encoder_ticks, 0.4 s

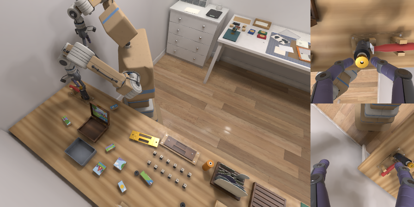R joints 161 11 -113 98 -76 64 81, 309 -141 294, 0 0 -100, 0 100 0, 126, tips 0 -74 146, 0 74 147. L joints 144 -2 -130 96 -43 46 -32, 387 86 142, 0 0 -100, 75 -66 0, 33, tips 0 25 146, 0 -25 146. Torso joints 382. Base. Camera 7 856 945, -11 -57 -81, -99 15 3
3875,2174,766,3161,1185,2772,2969,126,0,-74,146,0,74,147,3687,2023,570,3136,1556,2574,1684,33,0,25,146,0,-25,146,382,0,0,2048

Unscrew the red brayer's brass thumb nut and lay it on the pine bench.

3875,2174,765,3161,1185,2772,2969,126,0,-74,146,0,74,147,3695,2020,558,3142,1577,2576,1146,33,0,25,146,0,-25,146,382,0,0,2048
